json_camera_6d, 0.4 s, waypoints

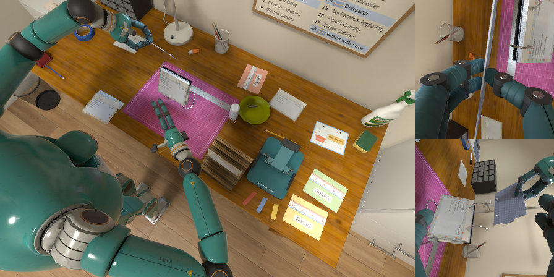R -170 -82 741, -48 -75 44, 1 -51 -86, 120, tips 0 -69 145, 12 68 147, -12 68 146. L -233 -376 778, 54 -3 84, -42 85 30, 0, tips 0 7 145, 12 -5 147, -12 -7 146. Base. Camera 948, -1 -35 -94
{"right": {"position": [-0.170, -0.082, 0.741], "rotation": [-0.875, 0.410, -0.258, 0.012, -0.513, -0.858], "gripper": 0.120, "thumb": [0.000, -0.069, 0.145], "index": [0.012, 0.068, 0.147], "middle": [-0.012, 0.068, 0.146]}, "left": {"position": [-0.233, -0.376, 0.778], "rotation": [0.730, 0.518, -0.446, -0.423, 0.855, 0.300], "gripper": 0.000, "thumb": [0.000, 0.007, 0.145], "index": [0.012, -0.005, 0.147], "middle": [-0.012, -0.007, 0.146]}, "base": [0.000, 0.000, 0.000]}

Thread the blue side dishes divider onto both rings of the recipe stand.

{"right": {"position": [-0.170, -0.081, 0.741], "rotation": [-0.875, 0.410, -0.257, 0.011, -0.514, -0.858], "gripper": 0.120, "thumb": [0.000, -0.070, 0.145], "index": [0.012, 0.068, 0.146], "middle": [-0.012, 0.068, 0.147]}, "left": {"position": [-0.173, -0.361, 0.787], "rotation": [0.749, 0.477, -0.459, -0.483, 0.868, 0.115], "gripper": 0.000, "thumb": [0.000, -0.008, 0.137], "index": [0.012, 0.007, 0.140], "middle": [-0.012, 0.003, 0.141]}, "base": [0.000, 0.000, 0.000]}
